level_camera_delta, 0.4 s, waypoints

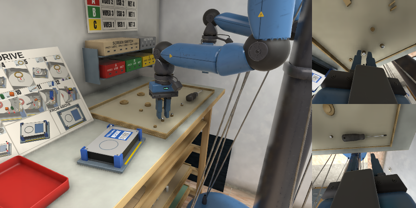R 240 209 1007, 0 100 0, 38 0 92, 40. L 31 323 739, 0 100 0, 96 0 29, 19. Base. Camera 360, 1 36 93, 100 -2 0

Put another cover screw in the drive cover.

R500500500 L500510500500500500500 B500500500
